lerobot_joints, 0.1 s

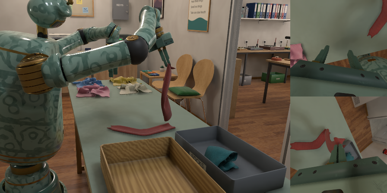R joints 114 9 -72 73 128 -142 42, 603 -62 300, 37 -15 -92, 87 -28 39, 2. L joints 123 51 -92 121 148 -118 81, 420 206 211, 1 0 -100, -50 -87 -1, 60. Torso joints 246. Base. Camera 162 -1093 469, 30 91 -28, 95 -31 2
{"right_j1.pos": 114.3, "right_j2.pos": 9.4, "right_j3.pos": -72.4, "right_j4.pos": 73.5, "right_j5.pos": 127.5, "right_j6.pos": -142.1, "right_j7.pos": 42.2, "right_grip.pos": 2, "left_j1.pos": 123.1, "left_j2.pos": 50.9, "left_j3.pos": -91.8, "left_j4.pos": 121.1, "left_j5.pos": 148.4, "left_j6.pos": -117.8, "left_j7.pos": 80.8, "left_grip.pos": 54, "t1.pos": 245.8, "forward.pos": 0.0, "left.pos": 0.0, "turn_left.pos": 0.0}

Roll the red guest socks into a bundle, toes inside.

{"right_j1.pos": 114.3, "right_j2.pos": 9.4, "right_j3.pos": -72.4, "right_j4.pos": 73.5, "right_j5.pos": 127.5, "right_j6.pos": -142.1, "right_j7.pos": 42.2, "right_grip.pos": 4, "left_j1.pos": 123.1, "left_j2.pos": 50.9, "left_j3.pos": -91.8, "left_j4.pos": 121.1, "left_j5.pos": 148.4, "left_j6.pos": -117.8, "left_j7.pos": 80.8, "left_grip.pos": 54, "t1.pos": 245.8, "forward.pos": 0.0, "left.pos": -0.1, "turn_left.pos": 0.0}
